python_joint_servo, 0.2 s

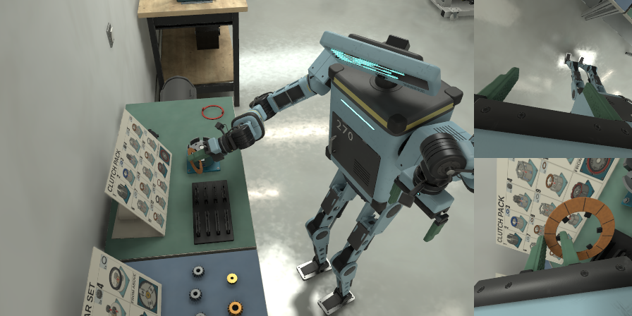R joints 51 33 -46 107 -6 -83 123, 599 -261 178, 86 -30 -42, -51 -36 -78, 25. L joints 20 125 17 110 133 -101 26, 275 408 446, 0 0 -100, 0 -100 0, 110. Torso joints 513. Base. Camera 879 732 1217, -29 -63 -71, -90 43 -1
right.servo_j([0.884, 0.569, -0.795, 1.867, -0.100, -1.444, 2.142])
right.gripper.move(0.025)
left.servo_j([0.342, 2.178, 0.292, 1.921, 2.321, -1.769, 0.462])
left.gripper.move(0.110)
torso.move(0.513)
base.move(0.000, 0.000, 0.000)

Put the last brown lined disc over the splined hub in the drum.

right.servo_j([0.925, 0.602, -0.720, 1.868, 0.127, -1.530, 2.052])
right.gripper.move(0.013)
left.servo_j([0.347, 2.178, 0.292, 1.921, 2.322, -1.771, 0.462])
